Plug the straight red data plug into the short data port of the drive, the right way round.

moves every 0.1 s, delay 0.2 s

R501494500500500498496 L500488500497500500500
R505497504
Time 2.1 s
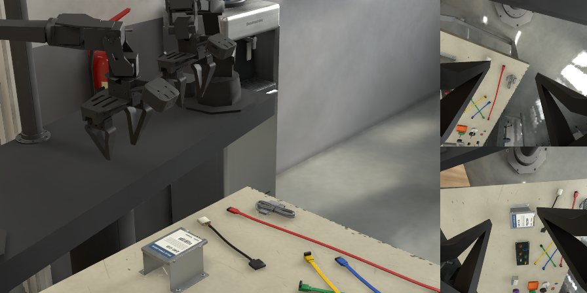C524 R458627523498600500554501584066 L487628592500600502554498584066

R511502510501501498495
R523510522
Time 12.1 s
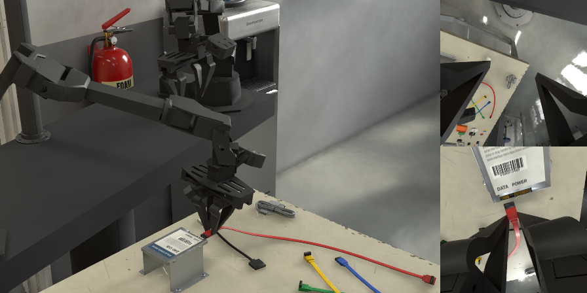C524 R497669525492600495427497568013 L487628593500600502554498584066

R502483494
hold
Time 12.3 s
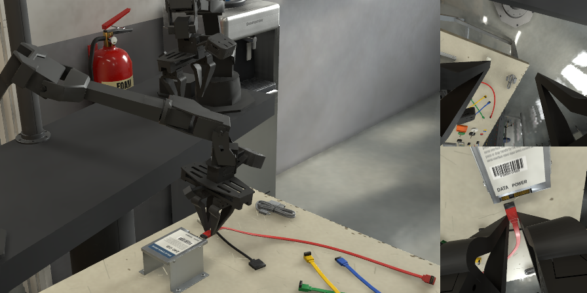C524 R496670525492600495427497568013 L487628593500600502554498584066

hold
hold
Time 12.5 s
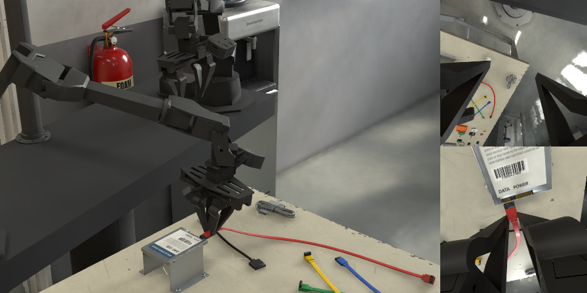C524 R496670525492600495427498568013 L487628593500600502554498584066

R501483494500500497500
R500484492500501498500
R498484489499501499500
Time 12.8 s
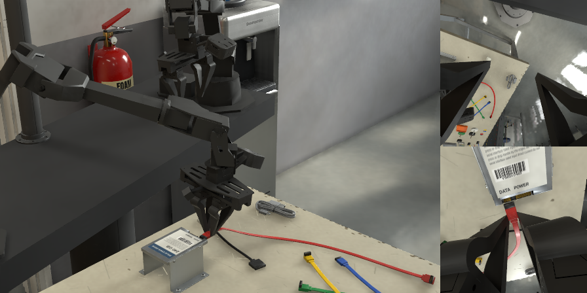C524 R496670525492600495427498568013 L487628593500600502554498584066

R496485486498502500500
R494486483498502501500
R492487479497502502500
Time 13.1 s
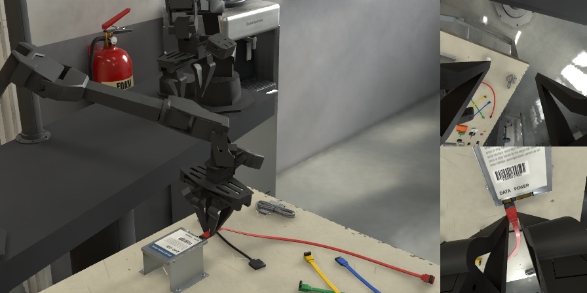C524 R496670524492600495427497568013 L487628593500600502554498584066

R490487476497503502500
R488488473496503503500
R487488471496504503500
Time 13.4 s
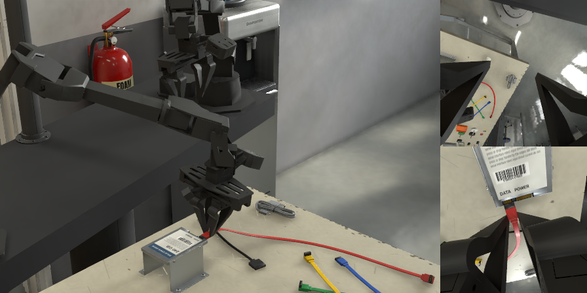C524 R496670524491599494426497568013 L487628593500600502554498584066

R486489469496505504500
R487489470
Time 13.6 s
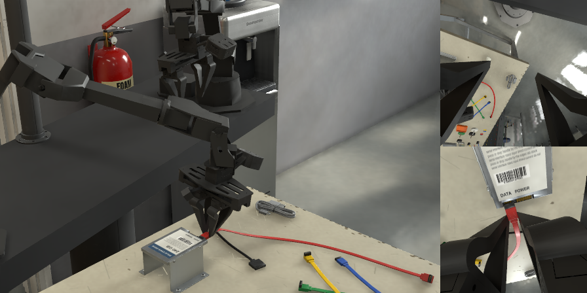C524 R495670524491599494426497567013 L487627593500600502554498584066

hold
hold
R495488485499503500500
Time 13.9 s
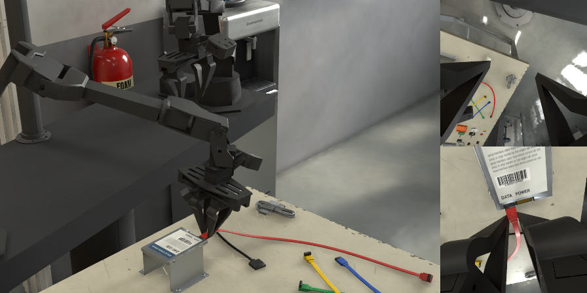C524 R495670523491599493426497567013 L487628593500600502554498584066

R502487498501502497500
R506488504502501496500
R508488508
R508489509502500496500
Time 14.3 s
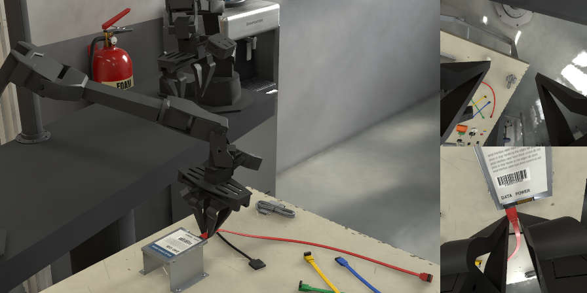C524 R495670523491599494426497567013 L487628593500600502554498584066

hold
hold
R506488505502500496517
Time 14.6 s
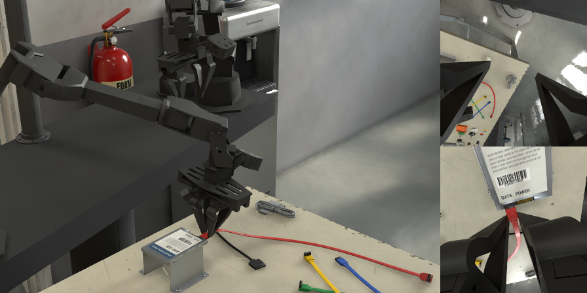C524 R495670523491599494426497568013 L487628593500600502554498584066

R505486502501501496523
R506480501
R507473501
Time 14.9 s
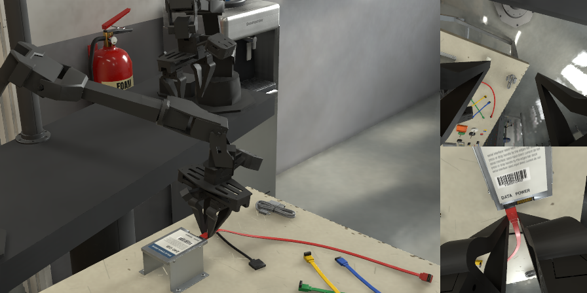C524 R495670524491599495427497568035 L487628593500600502554498584066

R509461503
R511451505
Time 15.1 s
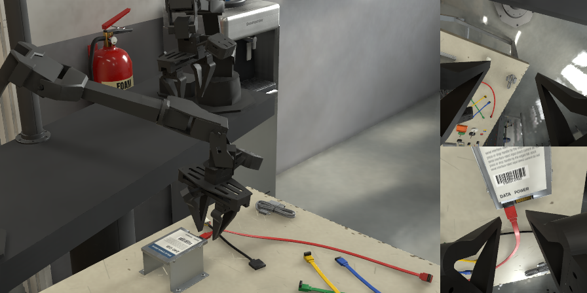C524 R495669524490599495427496568036 L487627593500600502554498584066

R512442507
R511437509500500495500
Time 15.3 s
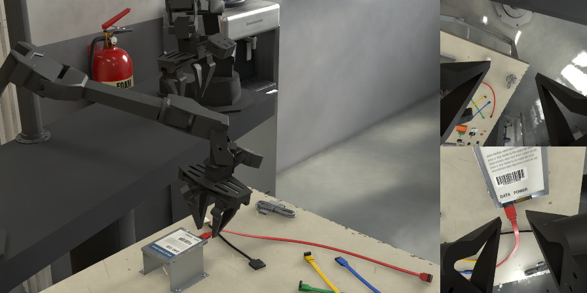C524 R495667524490599495427496568036 L487627593500600502554498584066

R510441510
R509450509
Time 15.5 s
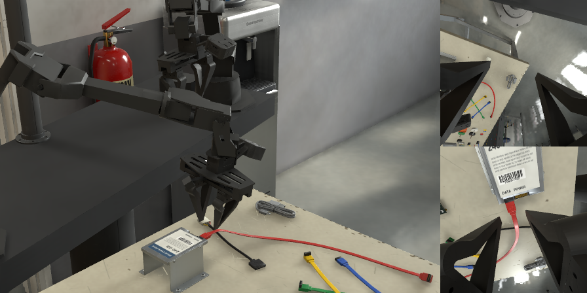C524 R496661524489599495427496568036 L487627593500600502554498584066

R507462507
hold
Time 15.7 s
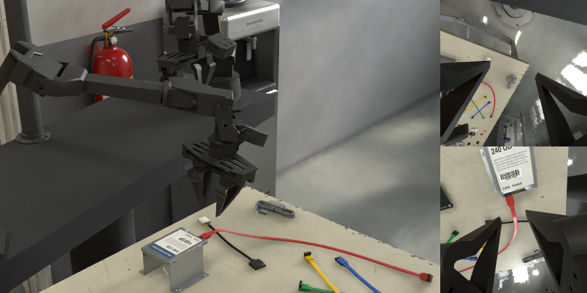C524 R497655525489599495427496568036 L487627593500600502554498584066

hold
hold
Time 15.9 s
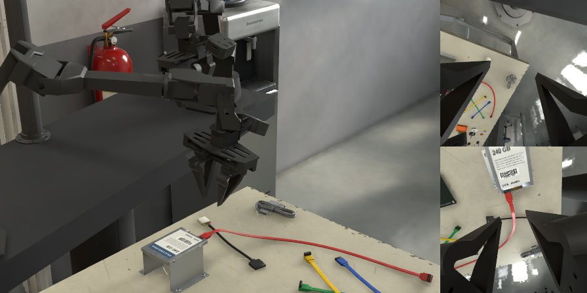C524 R498652526489599495427496568036 L487627593500600502554498584066

R505480503
hold
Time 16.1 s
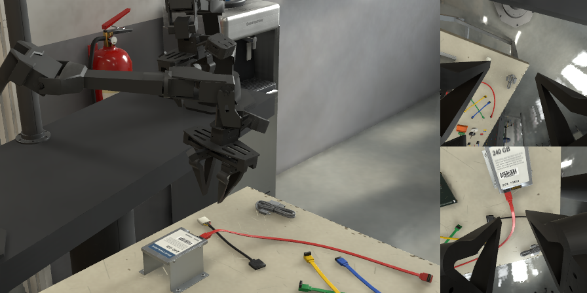C524 R498652526489599495427496568036 L487627593500600502554498584066

hold
hold
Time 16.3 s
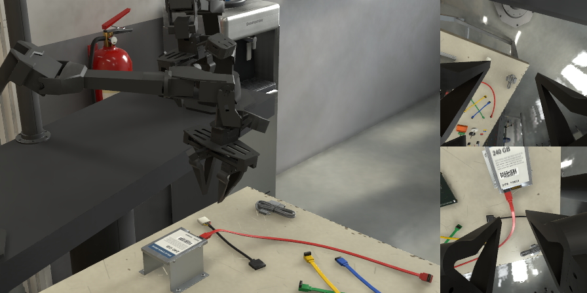C524 R498651526490599495427496568036 L487627593500600502554498584066

hold
hold
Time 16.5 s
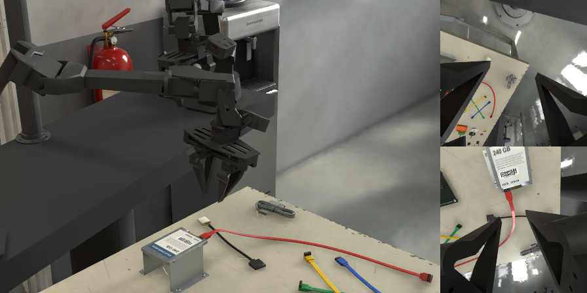C524 R498651526490599495427496568036 L487627593500600502554498584066

hold
hold
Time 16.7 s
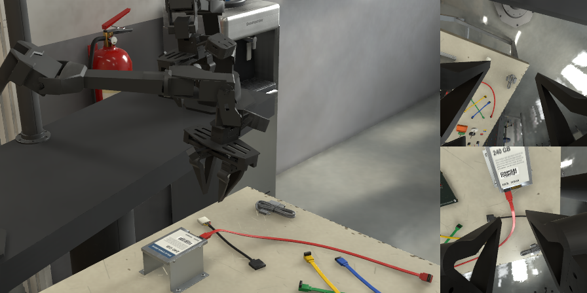C524 R498651526490599495427496568036 L487627593500600502554498584066

hold
hold
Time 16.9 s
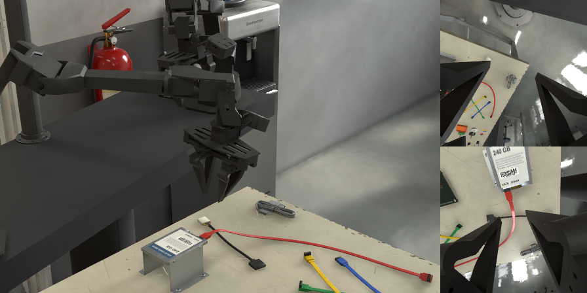C524 R498651526490599495427496568036 L487627593500600502554498584066

hold
hold
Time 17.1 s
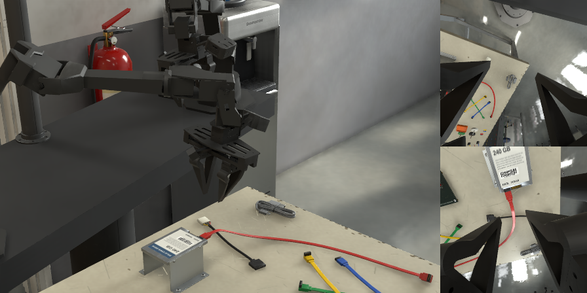C524 R498651526490599495427496568036 L487627593500600502554498584066

done
